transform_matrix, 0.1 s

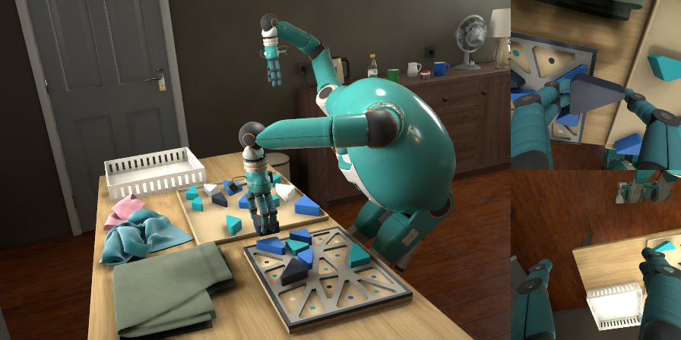R 299 -400 1093, 0 0 -100, 0 100 0, 126, tips 0 -75 146, 12 74 147, -12 74 147. L 516 412 843, 0 0 -100, 26 -97 0, 72, tips 0 47 146, 12 -40 147, -12 -43 147. Base. Camera 658 1480 1361, -12 -94 -33, -98 16 -9
right matrix: -1.000 0.001 0.002 0.299 0.001 1.000 0.001 -0.400 -0.002 0.001 -1.000 1.093; gripper: 0.126; thumb: 0.000 -0.075 0.146; index: 0.012 0.074 0.147; middle: -0.012 0.074 0.147
left matrix: 0.966 0.257 0.000 0.516 0.257 -0.966 -0.001 0.412 0.000 0.001 -1.000 0.843; gripper: 0.072; thumb: 0.000 0.047 0.146; index: 0.012 -0.040 0.147; middle: -0.012 -0.043 0.147
base: 0.000 0.000 0.000

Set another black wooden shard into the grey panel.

right matrix: -1.000 0.001 0.001 0.299 0.001 1.000 0.000 -0.400 -0.001 0.000 -1.000 1.093
left matrix: 0.943 0.332 0.003 0.525 0.332 -0.943 0.007 0.466 0.006 -0.006 -1.000 0.843; gripper: 0.057; thumb: 0.000 0.037 0.145; index: 0.012 -0.031 0.146; middle: -0.012 -0.036 0.147
